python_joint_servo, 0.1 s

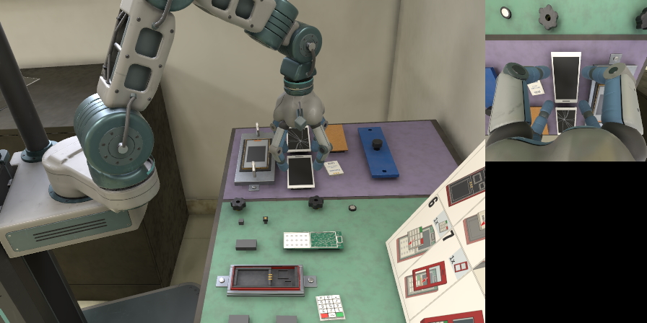R joints 53 -68 23 107 0 49 -102, 525 -35 56, 0 0 -100, -45 89 0, 82, tips 0 -51 157, 50 0 157, 0 50 157, -50 0 157. Torso joints 537. Base. Camera 260 -788 579, 14 82 -55, 97 -23 -9
arm.servo_j([0.922, -1.180, 0.404, 1.874, -0.006, 0.863, -1.779])
arm.gripper.move(0.082)
arm.move_thumb(0.000, -0.051, 0.157)
arm.move_index(0.050, 0.000, 0.157)
arm.move_middle(0.000, 0.050, 0.157)
arm.move_ring(-0.050, 0.000, 0.157)
torso.move(0.537)
base.move(0.000, 0.000, 0.000)

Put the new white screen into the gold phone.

arm.servo_j([0.920, -1.184, 0.425, 1.885, 0.003, 0.831, -1.780])
arm.gripper.move(0.084)
arm.move_thumb(0.000, -0.052, 0.157)
arm.move_index(0.052, 0.000, 0.157)
arm.move_middle(0.000, 0.052, 0.157)
arm.move_ring(-0.052, 0.000, 0.157)
